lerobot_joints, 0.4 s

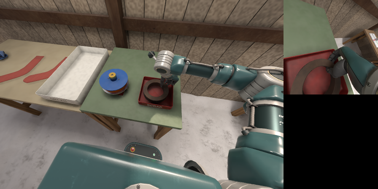R joints 85 31 -93 111 61 -101 124, 500 -50 898, -11 13 -99, 70 -69 -17, 18, tips 15 31 124, 23 64 125, 6 64 125, -10 43 56, -22 42 51. Torso joints 659. Base. Camera 121 12 1365, 51 11 -85, 20 -98 0
{"j1.pos": 85.1, "j2.pos": 30.9, "j3.pos": -93.1, "j4.pos": 110.8, "j5.pos": 61.2, "j6.pos": -101.4, "j7.pos": 123.6, "grip.pos": 19, "thumb_x.pos": 14.6, "thumb_y.pos": 30.6, "thumb_z.pos": 124.1, "index_x.pos": 22.5, "index_y.pos": 63.7, "index_z.pos": 124.9, "middle_x.pos": 5.8, "middle_y.pos": 64.2, "middle_z.pos": 125.4, "ring_x.pos": -10.0, "ring_y.pos": 43.0, "ring_z.pos": 56.1, "little_x.pos": -22.0, "little_y.pos": 42.2, "little_z.pos": 50.8, "t1.pos": 659.0, "forward.pos": 0.0, "left.pos": 0.0, "turn_left.pos": 0.0}

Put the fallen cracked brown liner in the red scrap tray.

{"j1.pos": 83.3, "j2.pos": 31.0, "j3.pos": -93.9, "j4.pos": 110.3, "j5.pos": 59.5, "j6.pos": -100.0, "j7.pos": 123.9, "grip.pos": 4, "thumb_x.pos": 18.8, "thumb_y.pos": 59.9, "thumb_z.pos": 111.8, "index_x.pos": 20.9, "index_y.pos": 46.8, "index_z.pos": 118.7, "middle_x.pos": 5.6, "middle_y.pos": 54.0, "middle_z.pos": 121.8, "ring_x.pos": -10.1, "ring_y.pos": 43.2, "ring_z.pos": 56.0, "little_x.pos": -21.7, "little_y.pos": 42.2, "little_z.pos": 50.7, "t1.pos": 659.3, "forward.pos": -0.1, "left.pos": -0.2, "turn_left.pos": 0.0}
